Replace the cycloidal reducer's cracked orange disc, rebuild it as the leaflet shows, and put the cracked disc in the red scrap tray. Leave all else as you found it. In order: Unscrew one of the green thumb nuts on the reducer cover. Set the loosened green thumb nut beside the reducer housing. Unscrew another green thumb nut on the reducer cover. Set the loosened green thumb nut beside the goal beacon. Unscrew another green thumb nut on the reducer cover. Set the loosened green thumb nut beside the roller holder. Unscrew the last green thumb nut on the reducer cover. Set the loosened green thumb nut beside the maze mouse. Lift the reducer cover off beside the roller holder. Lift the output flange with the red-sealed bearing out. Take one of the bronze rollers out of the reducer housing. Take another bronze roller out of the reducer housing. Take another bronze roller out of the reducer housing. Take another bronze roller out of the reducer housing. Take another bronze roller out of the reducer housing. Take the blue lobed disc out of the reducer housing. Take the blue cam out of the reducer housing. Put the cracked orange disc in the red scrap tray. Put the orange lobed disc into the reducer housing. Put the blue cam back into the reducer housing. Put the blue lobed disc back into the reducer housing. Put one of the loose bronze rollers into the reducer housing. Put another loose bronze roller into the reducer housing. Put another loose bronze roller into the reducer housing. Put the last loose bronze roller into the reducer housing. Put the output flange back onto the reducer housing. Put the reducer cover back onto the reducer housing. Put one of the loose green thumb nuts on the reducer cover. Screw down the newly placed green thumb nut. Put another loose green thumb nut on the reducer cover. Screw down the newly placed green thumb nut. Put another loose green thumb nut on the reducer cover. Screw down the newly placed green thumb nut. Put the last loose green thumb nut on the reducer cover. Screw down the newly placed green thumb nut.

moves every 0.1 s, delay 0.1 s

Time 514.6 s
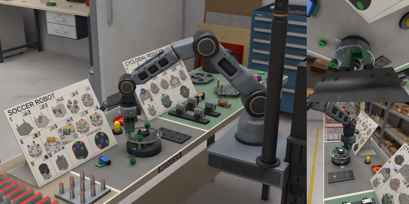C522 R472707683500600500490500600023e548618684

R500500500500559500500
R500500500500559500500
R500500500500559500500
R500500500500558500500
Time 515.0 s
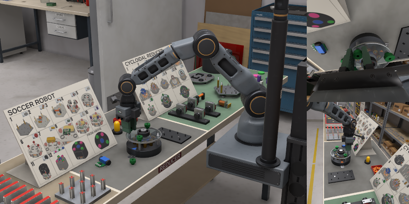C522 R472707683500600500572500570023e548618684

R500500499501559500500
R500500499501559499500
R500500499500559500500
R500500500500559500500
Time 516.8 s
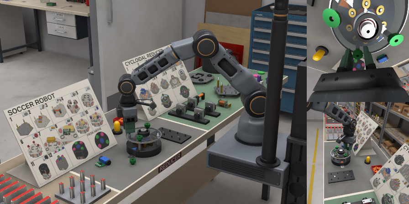C522 R472707683500600500525500403030e548618684

R500499500500463500500
R500500500500447500500
R501500500500441500500
R501500500499441500500
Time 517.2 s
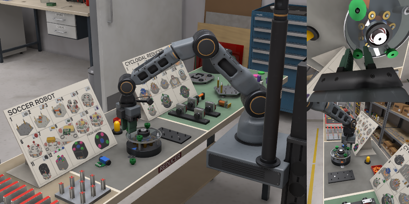C522 R472707683500600500574500433030e548618684

R500500500499440500500
R500500501500440500500
R500500500500441500500
R500500500499441500500
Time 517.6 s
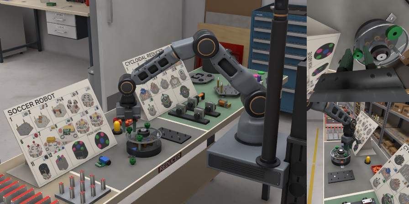C522 R473707683500600500599500517030e548618684

R500500500499441500500
R500500500500440500500
R500500500500441500500
R500500500500442500500
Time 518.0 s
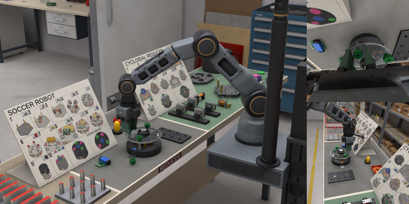C522 R473707683500600500549500587030e548618684

R500500500499441500500
R500500500499441500500
R500500501500442500500
R500500501500441500500
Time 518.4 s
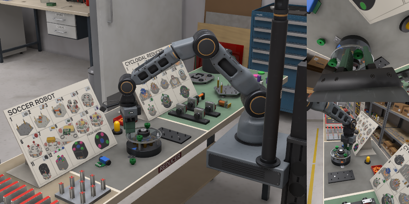C522 R472707683500600499463500593030e548618684

R500500500500440500500
R500500500500440500500
R500500500500441500500
R500500500499441500500
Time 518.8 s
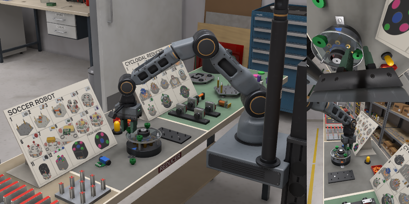C522 R472707683500600500404500529030e548618684

R500500500499442500500
R500499500500441500500
R500499500500440500500
R500500500500455500488
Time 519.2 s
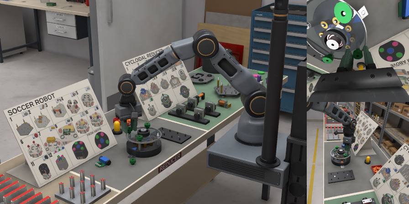C522 R472707683500600500417500444030e548618684

R500500500500478500500
hold
hold
R500500500
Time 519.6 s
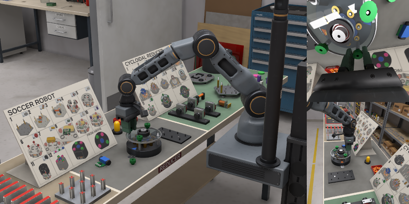C522 R473707683500600500438500421024e548618684

hold
R500500500500514500500
R500500500500537500500
R500500500500553501500
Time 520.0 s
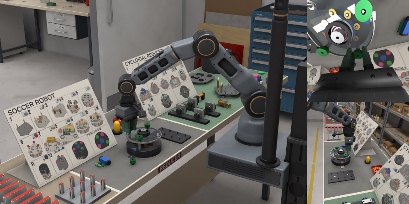C522 R473707683500600500427500432023e548618684

R500500500500559500500
R500500500500559500500
R500500500500558500500
R500500500501559500500
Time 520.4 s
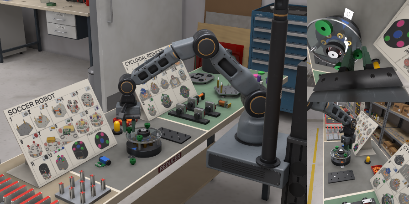C522 R472707683500600500401500513023e548618684

R500500500501559500500
R500500500500559500500
R500500500500558500500
R500500500500558500500
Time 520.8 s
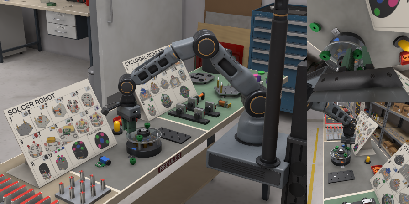C522 R472707683500600500448500585023e548618684

R500500500500560500500
R500500500500559500500
R500500500501559500500
R500500500501559500500
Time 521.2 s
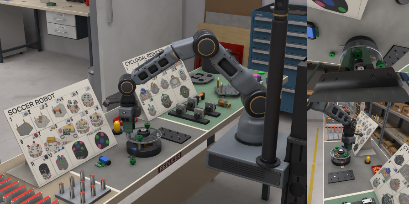C522 R472707683500600500534500594023e548618684

R500500500500559500500
R500500500500559500500
R500500500500559500500
R500500500500558500500
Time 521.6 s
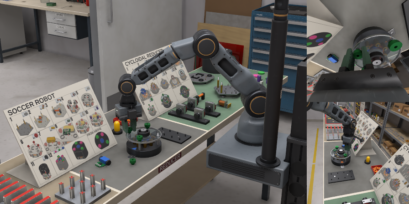C522 R472707683500600500595500532023e548618684

R500500499500559500500
R500500499501559500500
R500500500501560500500
R500500500500559500500
